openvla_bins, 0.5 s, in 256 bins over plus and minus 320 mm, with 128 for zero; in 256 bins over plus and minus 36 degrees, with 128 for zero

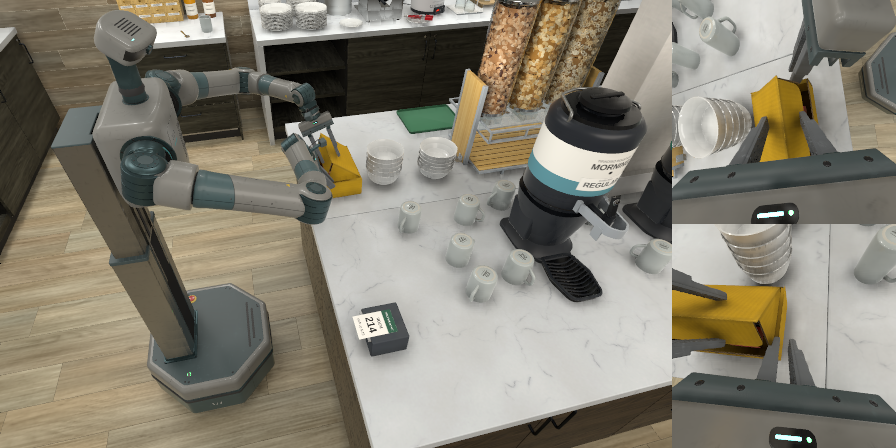R -21 -160 1611, 48 41 77, 22 80 -56, 16. L -24 -270 1647, 38 82 44, -92 39 7, 58. Base. Camera 1110, 0 -71 -70

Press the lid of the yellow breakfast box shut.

128 128 128 128 128 128 32 125 133 132 130 131 125 113 128 128 128
